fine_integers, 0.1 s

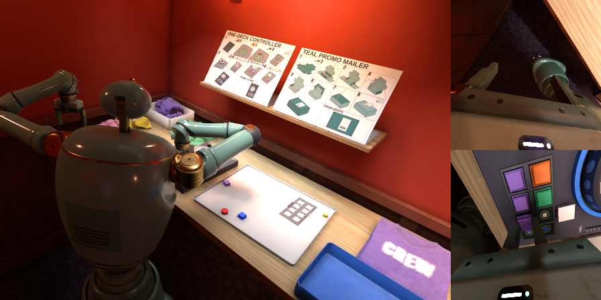R 357 -134 72, 0 0 -100, 84 -54 0, 25. L 366 399 199, 0 1 -100, 0 -100 -1, 110. Base. Camera -717 -453 826, 87 10 -49, 18 -98 11
35716,-13377,7204,27568,15003,15,2477,36642,39909,19892,-31358,-18,39,11000,0,0,0

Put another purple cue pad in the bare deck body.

35677,-13417,6713,27570,14995,12,0,36642,39904,19893,-31355,-18,40,11000,-1,0,-1
